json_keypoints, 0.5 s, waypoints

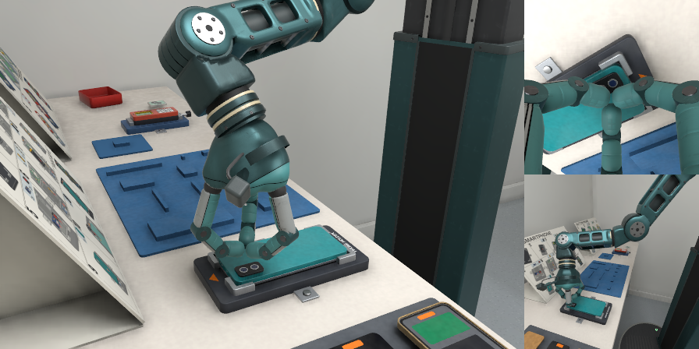R 502 108 52, 4 0 -100, 27 -96 1, 6, tips 0 -11 137, 9 5 137, -11 6 136. Base. Camera 807 496 369, -59 -70 -40, -76 65 0
{"arm": {"points": [497.3, 107.7, 172.1, 498.8, 120.0, 52.0, 505.7, 95.3, 52.3], "thumb": [0.0, -10.9, 136.8], "index": [8.6, 5.0, 136.7], "middle": [-10.8, 6.3, 136.4]}, "base": [0.0, 0.0, 0.000]}

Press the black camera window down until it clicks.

{"arm": {"points": [497.6, 108.9, 155.0, 495.9, 118.3, 35.0, 501.3, 99.1, 35.0], "thumb": [0.0, -5.1, 135.0], "index": [2.9, 2.0, 135.1], "middle": [-5.2, 2.7, 135.1]}}
